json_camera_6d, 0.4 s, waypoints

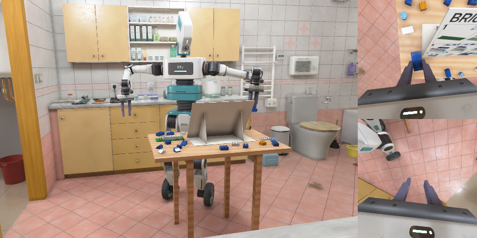R -432 -36 2117, 1 98 19, -80 12 -58, 46. L 515 -75 1803, -7 98 16, -94 -1 -35, 31. Base. Camera 475, -1 -98 -19
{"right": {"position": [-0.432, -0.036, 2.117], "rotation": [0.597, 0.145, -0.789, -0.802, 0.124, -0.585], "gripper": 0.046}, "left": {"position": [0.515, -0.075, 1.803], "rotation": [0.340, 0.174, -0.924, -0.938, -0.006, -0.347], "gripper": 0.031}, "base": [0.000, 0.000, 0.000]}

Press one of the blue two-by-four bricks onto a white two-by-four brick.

{"right": {"position": [-0.432, -0.035, 2.117], "rotation": [0.597, 0.145, -0.789, -0.802, 0.124, -0.585], "gripper": 0.046}, "left": {"position": [0.416, -0.123, 1.774], "rotation": [0.049, 0.188, -0.981, -0.996, -0.063, -0.062], "gripper": 0.000}, "base": [0.000, 0.000, 0.000]}
